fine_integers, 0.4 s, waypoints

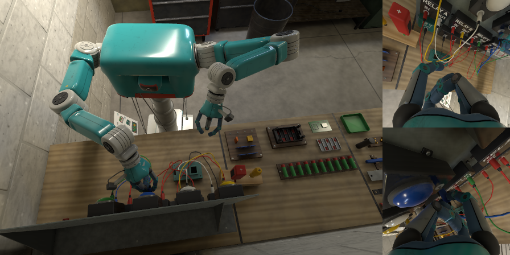R 624 52 1165, 54 32 -78, -82 -3 -57, 0, tips 0 22 80, 10 0 122, 0 -8 97, -11 0 123. L 423 249 1194, 58 -17 -80, 76 -24 60, 0, tips 0 -22 80, 15 0 123, 0 8 97, -15 0 123. Base. Camera 712 187 1860, -42 1 -91, 0 100 1
62401,5163,116485,-18730,16356,-2708,0,0,2205,7981,1013,0,12193,0,-766,9749,-1089,0,12251,42333,24887,119391,20742,15265,5170,0,0,-2212,7978,1510,0,12292,0,772,9746,-1516,0,12273,0,0,0

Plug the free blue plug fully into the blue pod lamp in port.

62889,5148,116216,-17584,16212,-1062,0,0,2387,8453,-661,0,11201,0,-1647,8687,573,0,11302,42401,24903,119363,20744,15269,5165,0,0,-2338,8510,1499,0,12295,0,1668,8672,-1505,0,12275,14,1,-2
